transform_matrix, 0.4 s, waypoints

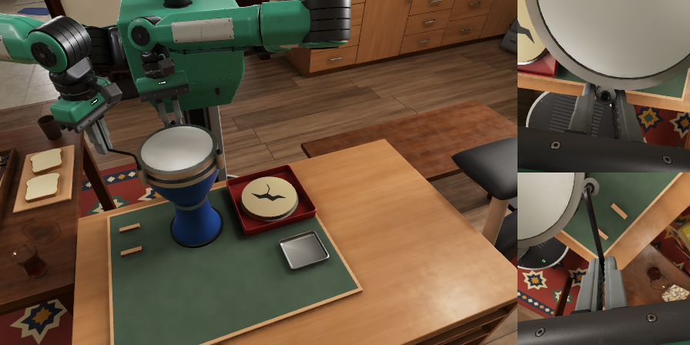R 493 -186 322, 1 0 -100, 83 -56 1, 4. L 384 -49 269, 34 4 -94, 9 -100 -1, 18. Base. Camera 1113 7 753, -72 14 -68, 23 97 -4
right matrix: 0.555 0.832 0.007 0.493 0.832 -0.555 -0.001 -0.186 0.003 0.007 -1.000 0.322; gripper: 0.004
left matrix: 0.937 0.091 0.336 0.384 0.081 -0.996 0.044 -0.049 0.339 -0.014 -0.941 0.269; gripper: 0.018
base: 0.000 0.000 0.000

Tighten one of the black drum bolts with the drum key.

right matrix: 0.586 0.810 -0.005 0.489 0.810 -0.586 0.013 -0.182 0.008 -0.011 -1.000 0.318; gripper: 0.000
left matrix: 0.938 0.089 0.336 0.383 0.082 -0.996 0.034 -0.052 0.337 -0.005 -0.941 0.269; gripper: 0.000
